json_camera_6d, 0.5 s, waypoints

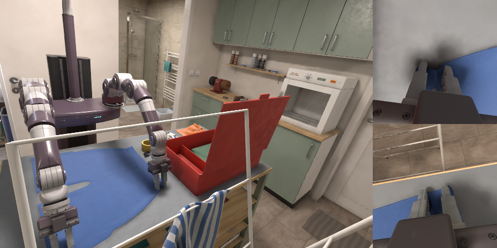R -352 379 546, 24 97 -10, -79 13 -60, 24. L -118 282 869, 2 98 20, -78 14 -61, 27. Base. Camera 1462, 13 -92 -38
{"right": {"position": [-0.352, 0.379, 0.546], "rotation": [0.566, -0.224, -0.794, -0.789, 0.133, -0.600], "gripper": 0.024}, "left": {"position": [-0.118, 0.282, 0.869], "rotation": [0.625, 0.139, -0.768, -0.780, 0.142, -0.609], "gripper": 0.027}, "base": [0.000, 0.000, 0.000]}

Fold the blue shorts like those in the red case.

{"right": {"position": [-0.347, 0.381, 0.551], "rotation": [0.568, -0.224, -0.792, -0.786, 0.138, -0.602], "gripper": 0.012}, "left": {"position": [-0.125, 0.286, 0.866], "rotation": [0.627, 0.142, -0.766, -0.779, 0.130, -0.613], "gripper": 0.013}, "base": [0.000, 0.000, 0.000]}
